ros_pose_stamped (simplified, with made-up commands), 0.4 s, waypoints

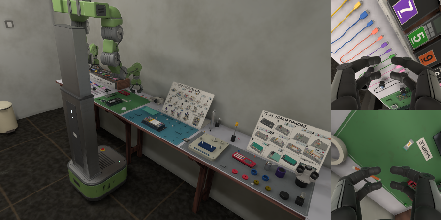R 449 -41 57, 4 4 -100, -79 61 0, 17, tips 19 -17 131, 18 16 131, -18 17 131, -18 -16 131. L 364 490 143, 0 0 -100, 81 -58 0, 19, tips 19 17 131, 18 -17 131, -18 -17 131, -18 17 131. Base. Camera -815 -1389 807, 71 55 -45, 64 -77 7
right_pose: {position: {x: 0.4486, y: -0.0410, z: 0.0566}, orientation: {x: -0.440, y: 0.898, z: 0.011, w: 0.027}}
right_gripper: {position: 0.0172}
right_thumb: {thumb_x: 0.0185, thumb_y: -0.0167, thumb_z: 0.1308}
right_index: {index_x: 0.0184, index_y: 0.0164, index_z: 0.1308}
right_middle: {middle_x: -0.0184, middle_y: 0.0165, middle_z: 0.1308}
right_ring: {ring_x: -0.0184, ring_y: -0.0163, ring_z: 0.1308}
left_pose: {position: {x: 0.3636, y: 0.4898, z: 0.1426}, orientation: {x: -0.890, y: -0.456, z: 0.002, w: 0.001}}
left_gripper: {position: 0.0186}
left_thumb: {thumb_x: 0.0186, thumb_y: 0.0174, thumb_z: 0.1305}
left_index: {index_x: 0.0184, index_y: -0.0172, index_z: 0.1310}
left_middle: {middle_x: -0.0184, middle_y: -0.0169, middle_z: 0.1307}
left_ring: {ring_x: -0.0184, ring_y: 0.0168, ring_z: 0.1308}
base: {forward: 0.0000, left: 0.0000, turn_left: 0.000}

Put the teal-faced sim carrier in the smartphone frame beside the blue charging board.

right_pose: {position: {x: 0.4048, y: -0.0439, z: 0.0483}, orientation: {x: -0.169, y: 0.985, z: 0.006, w: 0.043}}
right_gripper: {position: 0.0170}
right_thumb: {thumb_x: 0.0185, thumb_y: -0.0169, thumb_z: 0.1309}
right_index: {index_x: 0.0184, index_y: 0.0165, index_z: 0.1307}
right_middle: {middle_x: -0.0184, middle_y: 0.0166, middle_z: 0.1307}
right_ring: {ring_x: -0.0184, ring_y: -0.0164, ring_z: 0.1307}
left_pose: {position: {x: 0.3637, y: 0.4898, z: 0.1425}, orientation: {x: -0.890, y: -0.456, z: 0.002, w: 0.001}}
left_gripper: {position: 0.0182}
left_thumb: {thumb_x: 0.0187, thumb_y: 0.0166, thumb_z: 0.1310}
left_index: {index_x: 0.0184, index_y: -0.0167, index_z: 0.1309}
left_middle: {middle_x: -0.0184, middle_y: -0.0164, middle_z: 0.1304}
left_ring: {ring_x: -0.0184, ring_y: 0.0163, ring_z: 0.1305}
